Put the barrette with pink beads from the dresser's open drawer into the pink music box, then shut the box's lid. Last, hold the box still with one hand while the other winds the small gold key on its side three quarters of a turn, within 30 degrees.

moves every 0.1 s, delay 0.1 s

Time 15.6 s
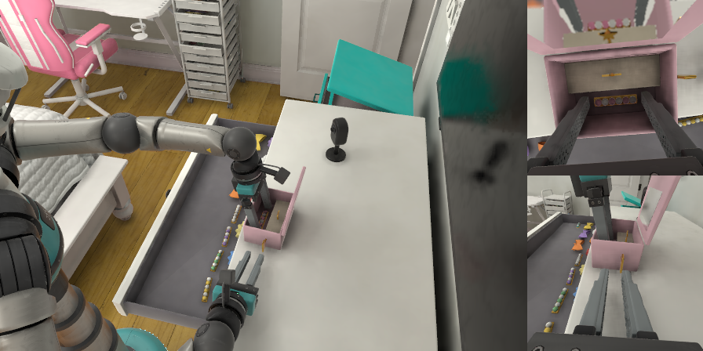C545 R495690374527529592596500471018e424685281 L499695402520598494470500405074e423644423

L501466499500500499500
L504458499499500496500
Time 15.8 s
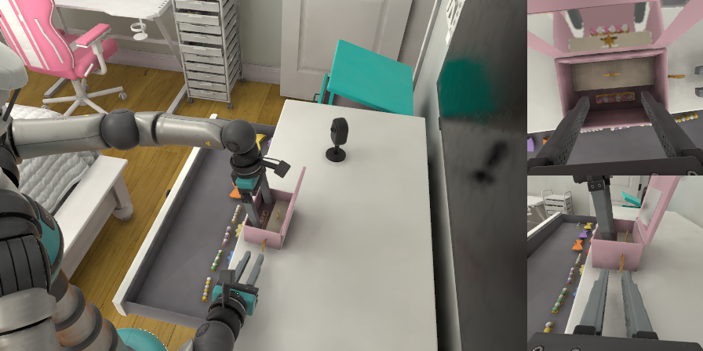C545 R495690374527529592596500471018e424685281 L499689402520598494470500405074e423641423

L508452498497500492500
L511448497496500489500
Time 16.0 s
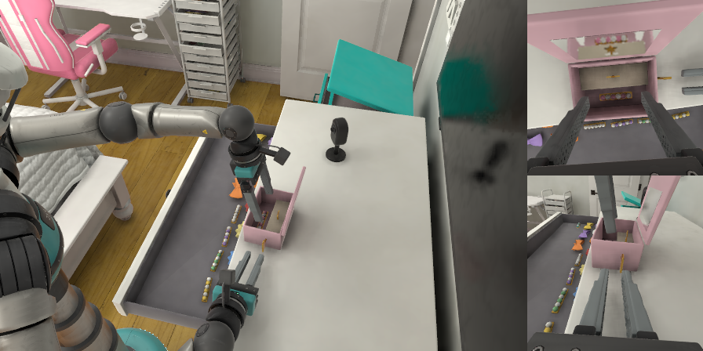C545 R495690374527529592596500471018e424685281 L501679401524597493470500405074e423637424

L515447495495500486500
L520454493495500484500
